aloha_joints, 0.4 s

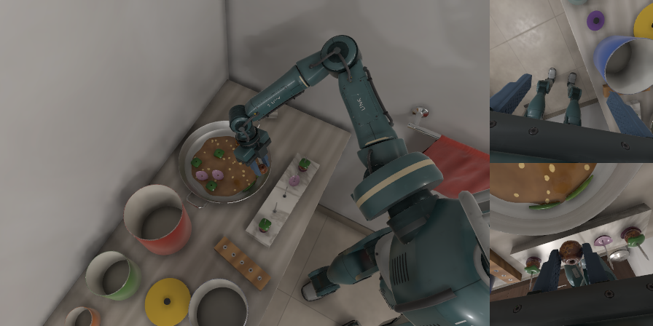R joints 31 109 -66 103 -57 70 -131, 220 -497 125, -18 37 -91, -91 -42 1, 32. L joints 98 9 -82 76 96 -101 69, 480 -12 303, 0 0 -100, 0 -100 0, 110. Torso joints 479. Base. Camera 474 -89 1083, -20 -41 -89, -91 42 1
[1.713, 0.149, -1.426, 1.330, 1.671, -1.765, 1.203, 1.00, 0.545, 1.911, -1.144, 1.793, -0.996, 1.228, -2.288, 0.29, 0.479, 0.000, 0.000, 0.000]

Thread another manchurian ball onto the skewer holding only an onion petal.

[1.713, 0.147, -1.426, 1.328, 1.671, -1.765, 1.202, 1.00, 0.579, 2.138, -1.281, 2.011, -0.965, 1.166, -2.447, 0.28, 0.479, 0.000, 0.000, 0.000]
